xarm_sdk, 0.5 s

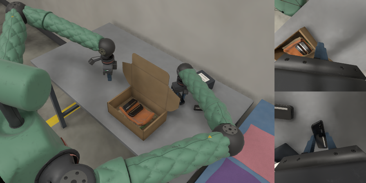R 877 -70 25, 0 0 -100, -87 49 0, 35. L 592 223 176, 0 0 -100, 71 70 0, 0. Base. Camera 14 -551 1052, 50 49 -72, 70 -71 1
right.set_servo_cartesian([877.2, -70.3, 25.3, -180.0, 0.0, -119.5])
right.set_gripper_position(271)
left.set_servo_cartesian([591.7, 223.5, 175.6, -179.9, 0.0, 134.5])
left.set_gripper_position(0)
base.move(0.0, 0.0, 0.0)

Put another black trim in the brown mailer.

right.set_servo_cartesian([870.0, -120.6, 90.7, -180.3, 0.0, -124.5])
right.set_gripper_position(235)
left.set_servo_cartesian([591.2, 223.6, 175.9, -180.0, 0.0, 134.5])
left.set_gripper_position(9)
base.move(0.0, -0.2, 0.0)
